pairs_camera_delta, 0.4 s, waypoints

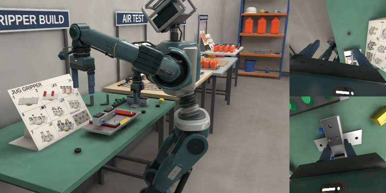R -50 25 1934, 1 97 26, 42 -24 88, 40. L -235 -34 1095, 0 96 27, -65 -21 73, 110. Base. Camera 578, 0 -96 -27

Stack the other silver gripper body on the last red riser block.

R: position x=-10 y=-29 z=-16 rotation rx=-0.3 ry=-2.8 rz=-0.9 grip=-40 | L: position x=+0 y=+0 z=+0 | base forward=+0 left=+0 turn_left=+0.0
